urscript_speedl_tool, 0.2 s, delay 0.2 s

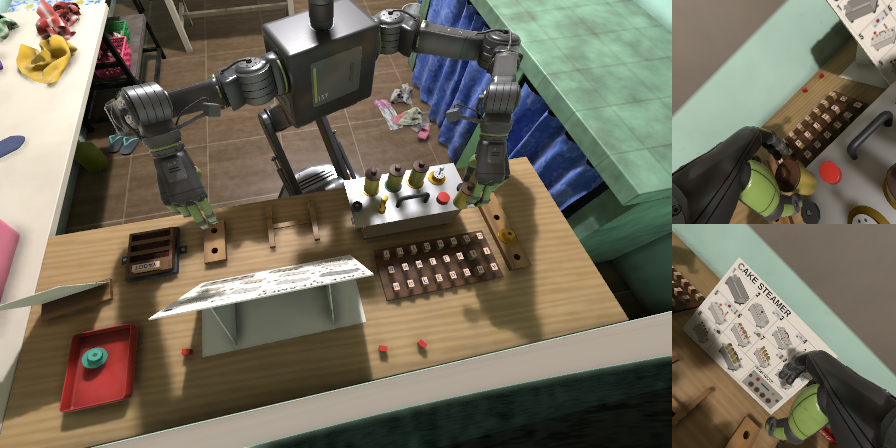R -278 583 350, -1 100 0, 37 0 -93, 55, tips 15 12 124, 24 82 125, 6 82 125, -10 40 66, -22 39 60. L 351 666 457, 0 100 0, -2 0 100, 55, tips 15 -11 124, 24 -82 125, 6 -82 125, -10 -40 66, -21 -39 59. Base. Camera 1645, 1 88 47, 100 -1 0

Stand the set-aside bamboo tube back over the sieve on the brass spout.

speedl(in_tool([0.000, 0.000, 0.000, 0.00, 0.00, 0.00]), a=5) # right
rq_move(110) # right
set_thumb([0.000, 0.000, 0.000]) # right
set_index([0.000, 0.000, 0.000]) # right
set_middle([0.000, 0.000, 0.000]) # right
set_ring([0.000, 0.000, 0.000]) # right
set_little([0.000, 0.000, 0.000]) # right
speedl(in_tool([0.001, 0.002, 0.008, 0.00, 0.00, 0.00]), a=5) # left
rq_move(108) # left
set_thumb([0.000, 0.000, 0.000]) # left
set_index([0.000, 0.000, 0.000]) # left
set_middle([0.000, 0.000, 0.000]) # left
set_ring([0.000, 0.000, 0.000]) # left
set_little([0.000, 0.000, 0.000]) # left
set_base([0.000, 0.000, 0.00])
